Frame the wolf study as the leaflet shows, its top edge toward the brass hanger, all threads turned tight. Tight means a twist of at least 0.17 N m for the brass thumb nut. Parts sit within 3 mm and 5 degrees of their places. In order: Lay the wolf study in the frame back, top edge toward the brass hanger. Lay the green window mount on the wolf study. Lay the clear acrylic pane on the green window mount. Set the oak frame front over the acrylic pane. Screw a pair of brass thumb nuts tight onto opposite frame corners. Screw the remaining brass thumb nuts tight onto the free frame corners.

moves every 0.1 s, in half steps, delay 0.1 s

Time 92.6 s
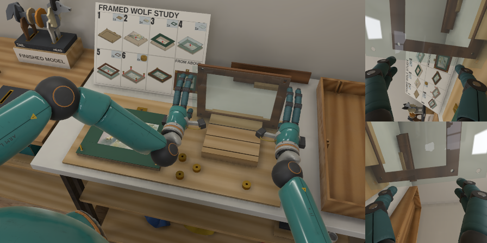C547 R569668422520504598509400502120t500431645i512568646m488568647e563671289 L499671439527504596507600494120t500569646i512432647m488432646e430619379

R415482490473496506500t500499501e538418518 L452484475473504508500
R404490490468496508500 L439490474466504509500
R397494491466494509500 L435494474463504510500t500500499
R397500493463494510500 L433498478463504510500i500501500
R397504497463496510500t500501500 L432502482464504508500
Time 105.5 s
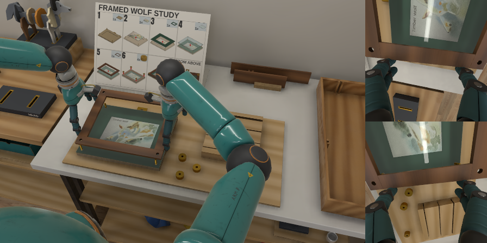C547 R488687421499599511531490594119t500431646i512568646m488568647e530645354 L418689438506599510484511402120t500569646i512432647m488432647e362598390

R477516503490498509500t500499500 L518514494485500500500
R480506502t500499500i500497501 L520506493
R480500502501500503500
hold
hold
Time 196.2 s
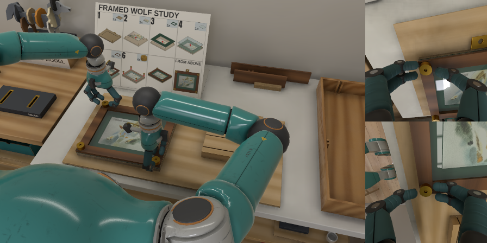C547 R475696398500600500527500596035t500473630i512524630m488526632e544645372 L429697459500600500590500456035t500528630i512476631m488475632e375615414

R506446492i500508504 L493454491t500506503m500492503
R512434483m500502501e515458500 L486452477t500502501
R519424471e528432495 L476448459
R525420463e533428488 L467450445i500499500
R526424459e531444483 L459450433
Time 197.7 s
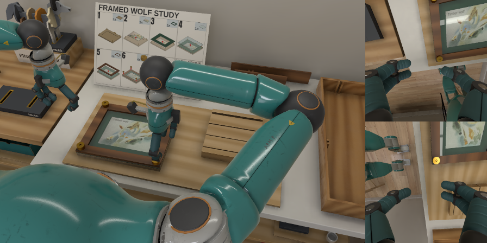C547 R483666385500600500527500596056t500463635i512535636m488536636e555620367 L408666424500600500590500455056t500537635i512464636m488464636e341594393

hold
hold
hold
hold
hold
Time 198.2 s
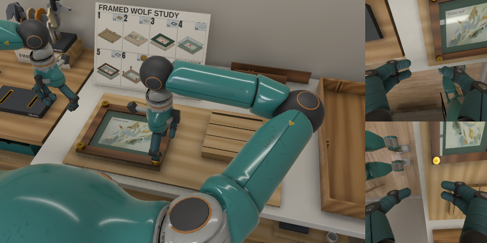C547 R483666385500600500527500596056t500463635i512535636m488536636e555620368 L408666424500600500590500455056t500537635i512464636m488464636e341594394

hold
hold
hold
hold
hold
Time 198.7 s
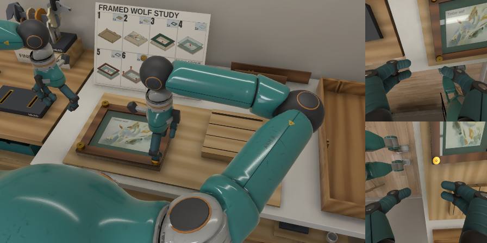C547 R483666385500600500527500596056t500463635i512535636m488536636e555620368 L408666424500600500590500455056t500537635i512464636m488464636e341594394

done
